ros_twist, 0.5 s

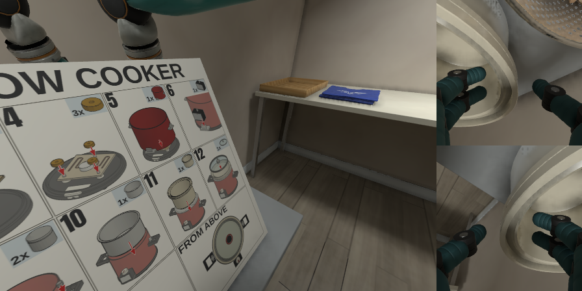R 617 -20 128, 40 -12 -91, 27 96 -1, 49, tips 0 -34 146, 12 33 147, -12 33 147. L 666 156 127, 40 -12 -91, 27 96 0, 49, tips 0 34 145, 12 -33 147, -12 -32 146. Base. Head -17 29. Camera 195 -26 273, 84 -25 -48, -29 -96 0

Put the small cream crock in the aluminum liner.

right_twist: {linear: {x: 0.000, y: 0.001, z: -0.010}, angular: {x: 0.00, y: 0.00, z: 0.00}}
right_gripper: {position: 0.040}
right_thumb: {thumb_x: 0.000, thumb_y: 0.011, thumb_z: 0.000}
right_index: {index_x: 0.000, index_y: -0.010, index_z: 0.000}
right_middle: {middle_x: 0.000, middle_y: -0.010, middle_z: 0.000}
left_twist: {linear: {x: 0.000, y: 0.000, z: -0.010}, angular: {x: 0.00, y: 0.00, z: 0.00}}
left_gripper: {position: 0.041}
left_thumb: {thumb_x: 0.000, thumb_y: -0.011, thumb_z: 0.000}
left_index: {index_x: 0.000, index_y: 0.011, index_z: 0.001}
left_middle: {middle_x: 0.000, middle_y: 0.009, middle_z: 0.000}
cmd_vel: {linear: {x: 0.000, y: 0.000}, angular: {z: 0.000}}
head: {pan: 0.00, tilt: 0.00}
